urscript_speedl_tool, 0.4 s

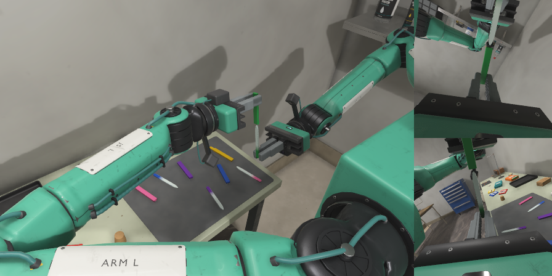R 159 525 574, -78 8 -61, -58 26 77, 8. L 121 379 594, 80 1 60, -58 26 77, 12. Camera 684, 3 64 77, 100 -5 0

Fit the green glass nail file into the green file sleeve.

speedl(in_tool([0.014, 0.001, -0.001, 0.00, -0.01, 0.02]), a=5) # right
rq_move(255) # right
speedl(in_tool([0.000, 0.000, 0.000, 0.00, 0.00, 0.00]), a=5) # left
rq_move(255) # left
